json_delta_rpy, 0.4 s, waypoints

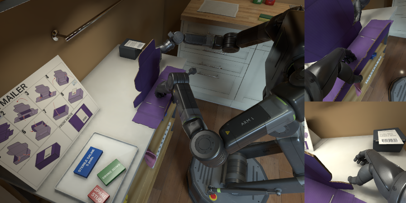R 632 -161 859, 4 74 -67, 100 -5 0, 56, tips 15 11 124, 21 83 125, 4 82 125, -13 83 121, -27 84 110. L 454 47 841, -14 -14 -98, -85 53 5, 58, tips 15 -10 124, 21 -83 125, 4 -83 125, -13 -83 122, -27 -86 109. Base. Camera 290 770 1539, 23 -67 -70, -94 -35 2

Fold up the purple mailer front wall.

{"right": {"position": {"x": -15.7, "y": -1.5, "z": 1.4}, "thumb": {"thumb_x": 0.1, "thumb_y": 0.3, "thumb_z": -0.1}, "index": {"index_x": -0.1, "index_y": 0.4, "index_z": 0.0}, "ring": {"ring_x": 0.0, "ring_y": -0.3, "ring_z": 0.0}, "little": {"little_x": 0.0, "little_y": -0.8, "little_z": 0.0}}, "left": {"position": {"x": -2.6, "y": -0.9, "z": -8.4}, "rotation": {"roll": 0.2, "pitch": 1.5, "yaw": -0.3}, "grip": 0.67, "thumb": {"thumb_x": -0.2, "thumb_y": -0.5, "thumb_z": 0.0}, "index": {"index_x": 0.0, "index_y": -0.1, "index_z": 0.0}, "middle": {"middle_x": 0.1, "middle_y": -13.2, "middle_z": 2.0}, "ring": {"ring_x": 0.0, "ring_y": 0.2, "ring_z": 0.1}, "little": {"little_x": 0.1, "little_y": 0.0, "little_z": 0.0}}, "base": {"forward": 0.1, "left": -0.1, "turn_left": 0.0}}
